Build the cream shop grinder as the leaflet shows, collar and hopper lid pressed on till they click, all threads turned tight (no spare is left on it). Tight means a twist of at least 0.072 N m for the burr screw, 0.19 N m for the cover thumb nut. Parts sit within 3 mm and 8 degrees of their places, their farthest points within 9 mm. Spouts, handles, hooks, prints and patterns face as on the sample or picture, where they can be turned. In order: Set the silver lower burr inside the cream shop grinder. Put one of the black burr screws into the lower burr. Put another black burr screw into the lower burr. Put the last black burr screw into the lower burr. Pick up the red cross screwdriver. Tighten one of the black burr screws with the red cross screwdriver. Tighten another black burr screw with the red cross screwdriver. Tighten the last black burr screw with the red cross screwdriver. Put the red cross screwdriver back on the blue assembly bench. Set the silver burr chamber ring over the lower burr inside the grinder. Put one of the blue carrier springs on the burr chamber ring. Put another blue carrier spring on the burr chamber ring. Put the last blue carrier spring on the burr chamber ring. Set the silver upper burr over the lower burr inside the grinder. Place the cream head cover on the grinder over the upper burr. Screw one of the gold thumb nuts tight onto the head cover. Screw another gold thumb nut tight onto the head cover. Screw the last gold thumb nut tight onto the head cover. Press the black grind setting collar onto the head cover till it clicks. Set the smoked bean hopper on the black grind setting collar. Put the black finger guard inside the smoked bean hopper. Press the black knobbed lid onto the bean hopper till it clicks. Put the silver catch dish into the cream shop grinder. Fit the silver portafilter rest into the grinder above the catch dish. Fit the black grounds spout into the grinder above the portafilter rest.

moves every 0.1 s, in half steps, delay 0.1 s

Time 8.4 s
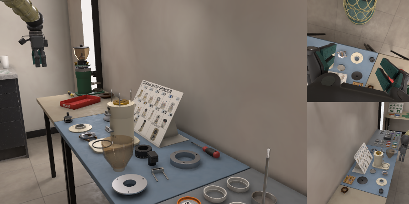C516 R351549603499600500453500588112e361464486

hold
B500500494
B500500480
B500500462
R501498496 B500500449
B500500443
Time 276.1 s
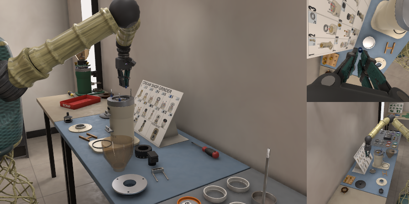C516 R456579632496600506418500443011e471488514

R528448404497496500500
R526454402497496500500
R522470401497496500500
R517486404497496500500e501544401
R512500424e502542423
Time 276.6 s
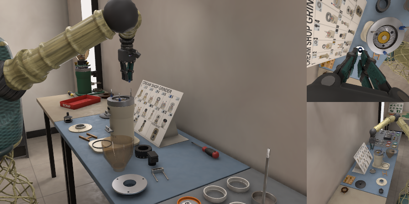C516 R462566606496600506420500440011e471493483

R509506451497498500500
R503504479
hold
hold
hold
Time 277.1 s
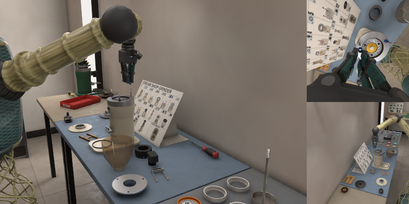C516 R464566594496600505421499438011e471500472

hold
R500500500
R500502500
R500506500
R500512500
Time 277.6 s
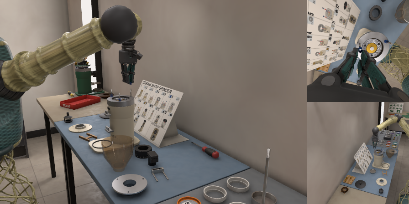C516 R465567594496600505421499438011e471500471

R500518500
R500520500
R500518500
R499520501
R499522501
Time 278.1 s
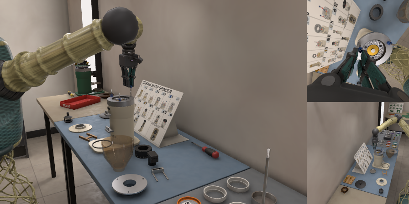C516 R465572594495600505421499438011e472501472

R499528501
R500534500
R500534500
R501534499e507518498
R500522500
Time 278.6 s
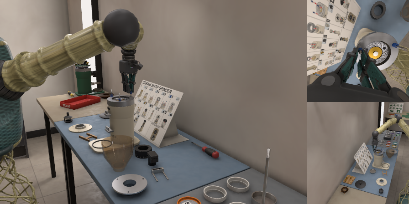C516 R465580594495600504421499438011e473502473

R500512500
hold
hold
hold
R500500500500500500510
R500500500500500500509
